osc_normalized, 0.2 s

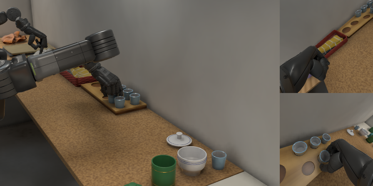R 559 -165 52, 20 6 -98, 30 -95 0, 35, tips 15 12 124, 15 81 125, 6 44 74, -10 40 65, -22 40 58. L 539 355 152, -5 -9 -99, -90 44 0, 0, tips 21 -44 81, 17 -48 125, 6 -43 74, -10 -40 66, -22 -39 60. Base. Camera -392 -1237 602, 68 65 -35, 69 -72 0

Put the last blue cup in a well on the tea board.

[0.003, 0.000, 0.050, 0.000, 0.000, 0.000, 0.22, 0.000, 0.000, 0.000, 0.000, 0.011, 0.000, 0.000, 0.000, 0.000, 0.000, 0.000, 0.000, 0.006, 0.000, -0.001, 0.000, 0.000, 0.000, 0.000, 0.000, 0.000, 1.00, 0.000, 0.000, 0.000, 0.000, 0.000, 0.000, 0.000, 0.000, 0.000, 0.000, 0.000, 0.000, 0.000, 0.000, 0.000, 0.000, 0.000, 0.000]
